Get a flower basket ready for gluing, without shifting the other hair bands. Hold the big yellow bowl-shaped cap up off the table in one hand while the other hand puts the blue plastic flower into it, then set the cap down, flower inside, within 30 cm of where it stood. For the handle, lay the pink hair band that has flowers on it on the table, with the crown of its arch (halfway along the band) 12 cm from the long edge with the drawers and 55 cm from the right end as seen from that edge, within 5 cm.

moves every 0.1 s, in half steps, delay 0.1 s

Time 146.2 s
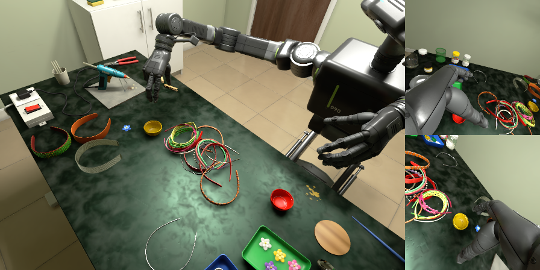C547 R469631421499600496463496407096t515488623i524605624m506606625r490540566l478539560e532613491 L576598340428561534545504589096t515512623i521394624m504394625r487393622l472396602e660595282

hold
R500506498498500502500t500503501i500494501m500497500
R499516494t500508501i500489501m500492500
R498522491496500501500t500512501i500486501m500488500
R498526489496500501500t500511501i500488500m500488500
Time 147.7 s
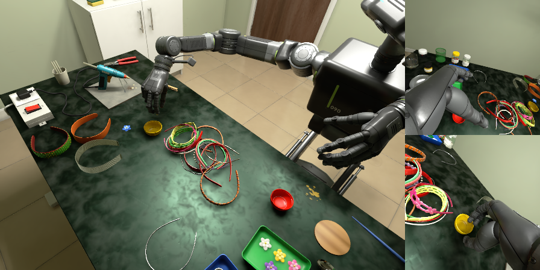C547 R466647415495599487463487408031t515523625i524568626m506570625r490540566l478539560e534616492 L576598340428561534545504589096t515512623i521394624m504394625r487393622l472396602e660595282

R503504496498500502500t500506499i500496499m500497499r500501499l501500499
Rt500502500i500499500m500499500r500501500l501500500
hold
Rr500500501
Ri500501500
R500506500498500502500
R495520497489500504500
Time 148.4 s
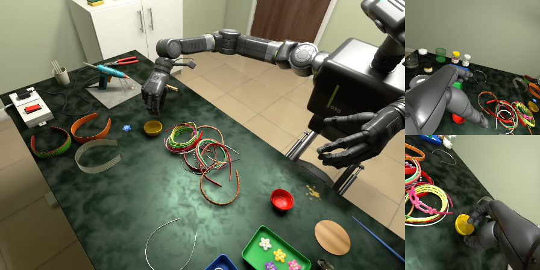C547 R466648414494599486463485408026t515526625i524567626m506567625r490540566l479539560e534616493 L576598340428561534545504589096t515512623i521394624m504394625r487393622l472396602e660595282

R493536496482500507500
R491544496480500508500
R495544497484500507500
R496540497
R500532498
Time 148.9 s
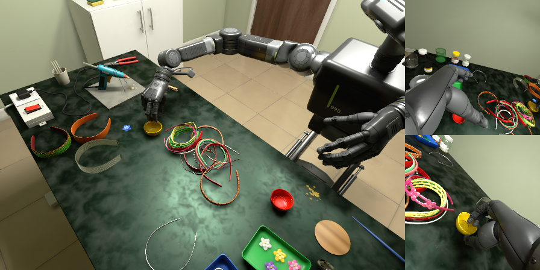C547 R463657413490596474464472411026t515526625i524567625m506567625r490540566l479539560e536616495 L576598340428561534545504589096t515512623i521394624m504394625r487393622l472396602e660595282

R502524500
R502516500
R502506500500500502500
hold
hold
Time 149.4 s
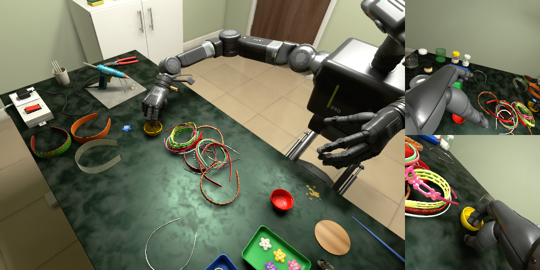C547 R463663413489596473464471411026t515526625i524567625m506567625r490540566l479539560e536618494 L576598340428561534545504589096t515512623i521394624m504394625r487393622l472396602e660595282

Rt500504500i500497500m500497500
Rt500506500i500495500m500495500
Rt500506500i500495500m500495500
Rt500506500i500494500m500495500
Rt500505500i500495500m500495500
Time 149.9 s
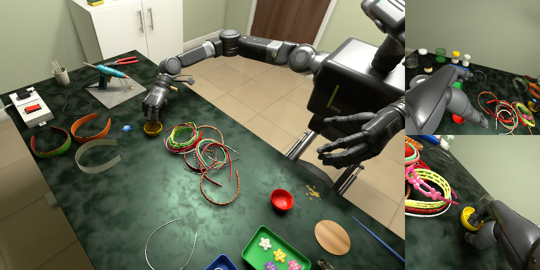C547 R463663413489596473464471411016t515531625i524563626m506562625r490540566l479539560e536618495 L576598340428561534545504589096t515512623i521394624m504394625r487393622l472396602e660595282

Rt500505500i500494500m500495500
Rt500505500i500494500m500495500
Rt500505500i500494500m500495500
Rt500506500i500494500m500495500
Rt500504499i500498499m500498499
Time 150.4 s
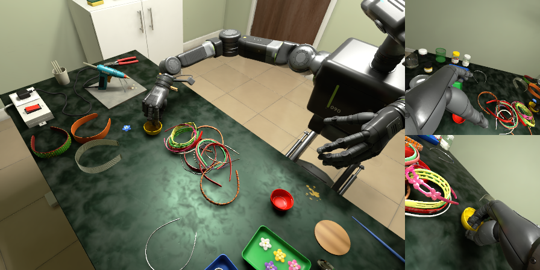C547 R463663413489596473464471411003t515537625i524555626m506556626r490540566l479539560e536618495 L576598340428561534545504589096t515512623i521394624m504394625r487393622l472396602e660595282

Rt501509496i499497498m500497497r500500498l500500498
Rt501514494i498495497m500495496r500500497l500500497
Rt501514494
Ri498493497m499493497r500500497l501500497
Rt501512496r500500497
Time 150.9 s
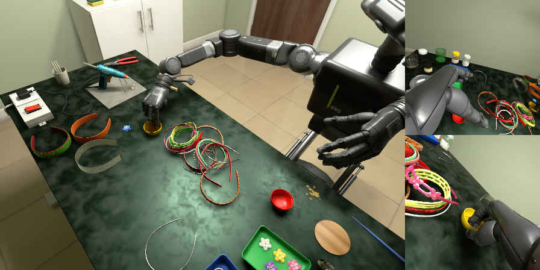C547 R463663413489596473464471411001t515539624i523554625m507556625r490540564l479539557e536618495 L576598340428561534545504589096t515512623i521394624m504394625r487393622l472396602e660595282

Rl501501498
Ri499494498m500494498r500500497l500500498
hold
Rt502513496m500495498r500500497l500500498
hold
R504494501
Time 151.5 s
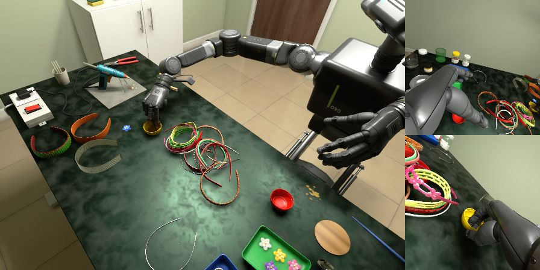C547 R463663413489596473464471411001t515539624i523554625m506555625r490540559l479539554e536618495 L576598340428561534545504589096t515512623i521394624m504394625r487393622l472396602e660595282

R502480500r500501498l500501499
R502464498
R502444498
R505430497r499501499l500501499
R510422480
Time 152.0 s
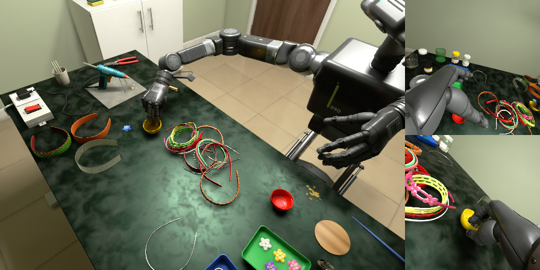C547 R463656413489596473464471411000t515539624i523554625m506555625r490541557l479541552e536616495 L576598340428561534545504589096t515512623i521394624m504394625r487393622l472396602e660595282

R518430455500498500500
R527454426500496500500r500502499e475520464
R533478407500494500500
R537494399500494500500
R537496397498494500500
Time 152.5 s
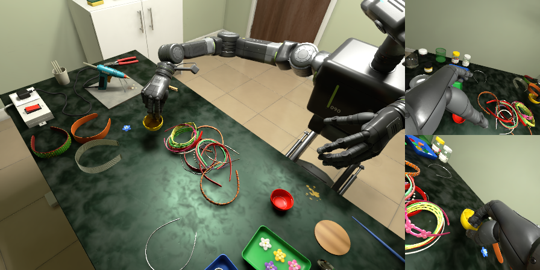C547 R467645400490596473466471410000t515539624i523554625m506555625r490543556l478541551e532619489 L576598340428561534545503589096t515512623i521394624m504394625r487393622l472396602e659595282

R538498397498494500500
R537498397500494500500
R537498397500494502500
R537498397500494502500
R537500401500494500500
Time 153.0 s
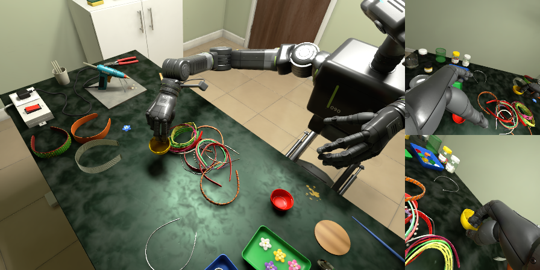C547 R476645374491596472471471409000t515540624i523554625m506555625r490543556l478541551e525627473 L576598340428561534545504589096t515512623i521394624m504394625r487393622l472396602e659595282

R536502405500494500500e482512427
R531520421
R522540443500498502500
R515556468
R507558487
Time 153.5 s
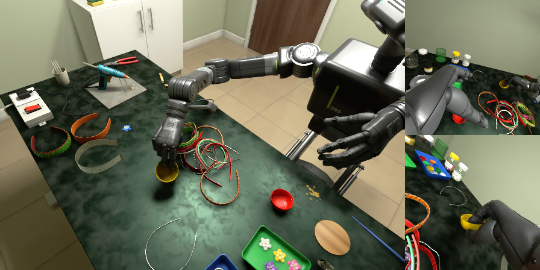C547 R484649353492596472475471408000t515540624i523554625m506555625r490543556l478541551e522632457 L576598340428561534545504589096t515512623i521394624m504394625r487393622l472396602e659595282

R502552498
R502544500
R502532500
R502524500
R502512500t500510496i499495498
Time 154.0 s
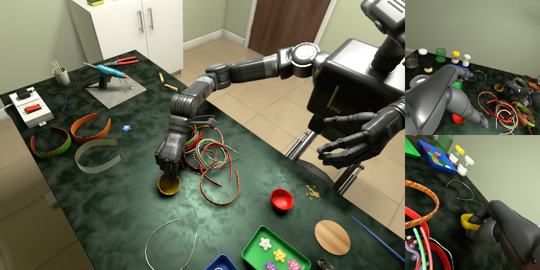C547 R484662351492596472475471408000t516540624i523554625m506555625r490543556l478541551e524637457 L576598340428561534545504589096t515512623i521394624m504394625r487393622l472396602e659595282

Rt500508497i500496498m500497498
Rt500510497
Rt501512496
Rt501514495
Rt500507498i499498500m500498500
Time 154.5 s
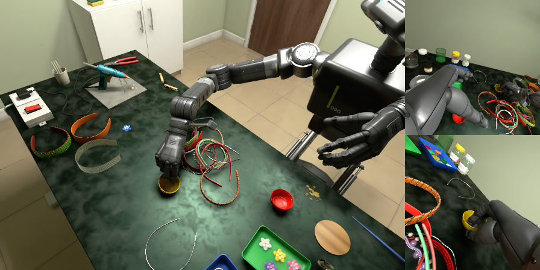C547 R484663351492596472475470408001t515538625i524554625m506554624r490543556l478541551e524637457 L576598340428561534545504589096t515512623i521394624m504394625r487393622l472396602e659595282

Rt500499500i500499500m500499500
Rt500498500i500501500m500501500
R502498500t500498500i500502500m500502500
Rt500499500i500503500m500503500
Rt500498500i500503500m500504500
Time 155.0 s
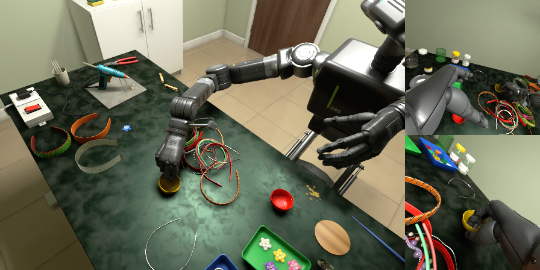C547 R484664351492596472475471408004t515535625i524555625m507554624r490543556l478541551e524638457 L576598340428561534545503589096t515512623i521394624m504394625r487393622l472396602e659595282

Rt500492500i500509500m500509501r500498504l500500502
Rt500491499i500510500m500510501l500499503
Rm500508501r500498507l501498506
hold
Rt500499500i500502500r500500504l500500503
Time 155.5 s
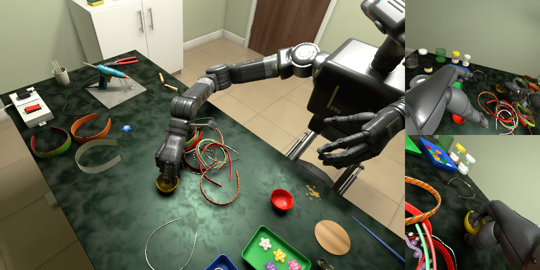C547 R484664351492596472475471408023t515527624i524565625m507565625r490541560l478540554e524637457 L576598340428561534545504589096t515512623i521394624m504394625r487393622l472396602e659595282

Rm500501500r500500502l500500502
Rr500500502l500500502
Rr500500502l501499502
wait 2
R502490500
R502476500
